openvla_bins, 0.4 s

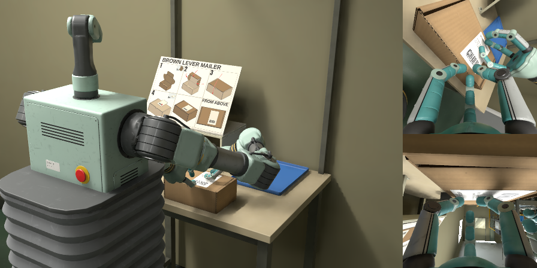R 28 138 1872, -62 47 63, -75 -14 -64, 27, tips 0 -21 146, 19 12 146, -19 11 147. L -41 157 1770, 45 36 82, 35 -91 21, 15, tips 0 15 147, 13 -8 147, -14 -8 147. Base. Camera 1703, 1 -94 -33

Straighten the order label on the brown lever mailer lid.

128 115 123 128 128 128 67 128 127 128 128 128 128 128 128 128 128 128 128 128 128 128 25 128 128 128 128 128 128 128 128 128 128 128 128
